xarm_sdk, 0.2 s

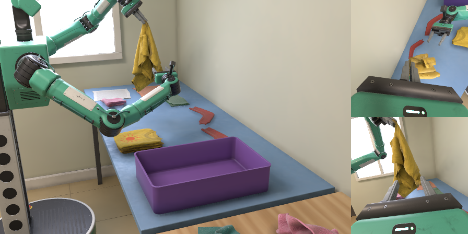R 698 -60 312, -1 98 19, 100 1 -1, 60. L 663 100 550, 61 -28 -74, -79 -27 -55, 4. Base. Camera 166 -1900 740, 30 89 -34, 95 -32 -2
right.set_servo_cartesian([697.8, -60.4, 312.4, -3.0, -78.8, -86.6])
right.set_gripper_position(467)
left.set_servo_cartesian([663.3, 100.2, 550.0, -143.7, -22.8, -87.1])
left.set_gripper_position(30)
base.move(0.0, 0.0, 0.0)

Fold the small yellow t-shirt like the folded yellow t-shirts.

right.set_servo_cartesian([697.1, -42.1, 312.6, -1.9, -77.2, -87.7])
left.set_servo_cartesian([663.5, 100.6, 550.1, -143.6, -22.7, -87.1])
left.set_gripper_position(8)
base.move(0.1, 0.0, 0.0)
